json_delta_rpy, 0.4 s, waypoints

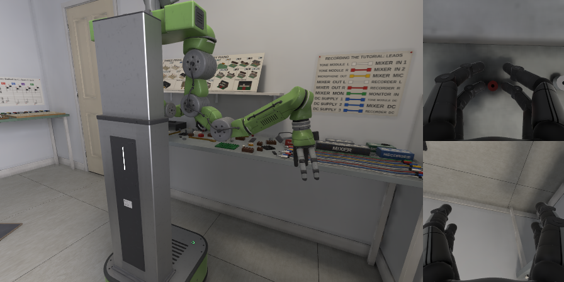R 64 -649 841, -1 -20 -98, 98 21 -5, 126, tips 18 -74 147, 18 74 147, -18 74 147, -18 -74 147. L 764 130 806, 57 -1 -82, -2 -100 0, 27, tips 18 21 146, 18 -22 147, -18 -21 147, -18 22 147. Base. Camera -691 -621 1107, 88 41 -24, 43 -90 2

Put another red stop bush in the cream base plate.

{"right": {"position": {"x": 0.0, "y": 0.2, "z": 0.2}, "index": {"index_x": 0.0, "index_y": -0.1, "index_z": 0.0}, "middle": {"middle_x": 0.0, "middle_y": -0.1, "middle_z": 0.0}, "ring": {"ring_x": 0.0, "ring_y": 0.1, "ring_z": 0.0}}, "left": {"position": {"x": -0.6, "y": 0.1, "z": -0.4}, "rotation": {"roll": 0.0, "pitch": -0.1, "yaw": 0.0}, "grip": 0.14, "thumb": {"thumb_x": 0.0, "thumb_y": -5.0, "thumb_z": 0.0}, "index": {"index_x": 0.0, "index_y": 5.2, "index_z": 0.0}, "middle": {"middle_x": 0.0, "middle_y": 5.0, "middle_z": 0.0}, "ring": {"ring_x": 0.0, "ring_y": -5.2, "ring_z": 0.0}}, "base": {"forward": -0.1, "left": 0.0, "turn_left": 0.0}}
